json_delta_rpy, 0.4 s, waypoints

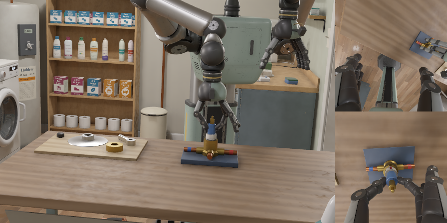R 532 -246 996, -1 5 -100, 35 94 4, 17, tips 0 -17 144, 23 86 142, 0 18 146, -23 78 145. L 517 0 1192, 0 0 -100, 0 -100 0, 126, tips 0 76 145, 23 -74 147, 0 -74 147, -23 -74 147. Base. Camera 1984 -813 1393, -94 27 -22, 27 96 4

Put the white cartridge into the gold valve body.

{"right": {"position": {"x": -0.8, "y": -0.4, "z": -11.4}, "grip": 0.02, "thumb": {"thumb_x": 0.0, "thumb_y": 23.0, "thumb_z": -11.0}, "index": {"index_x": 0.0, "index_y": 2.5, "index_z": -1.7}, "middle": {"middle_x": 0.0, "middle_y": -35.0, "middle_z": -19.0}, "ring": {"ring_x": 0.0, "ring_y": -0.4, "ring_z": 0.2}}, "left": {"position": {"x": 0.1, "y": 0.1, "z": 0.0}}, "base": {"forward": 0.0, "left": 0.1, "turn_left": 0.0}}
